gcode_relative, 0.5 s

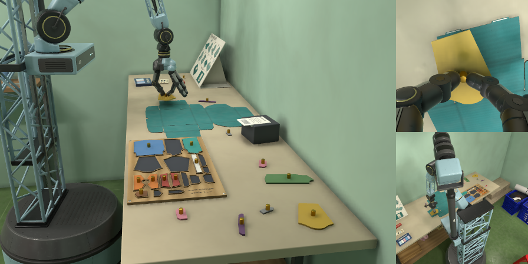R 518 192 60, 0 0 -100, 99 -15 0, 7, tips 0 -14 176, 30 99 175, 0 15 178, -30 103 173. Base. Camera 649 -1738 582, 2 93 -36, 100 -2 0

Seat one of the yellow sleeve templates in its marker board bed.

G91 G1 X-2.9 Y-139.5 Z0.2 A0.0 B0.1 C-0.9 S0.0
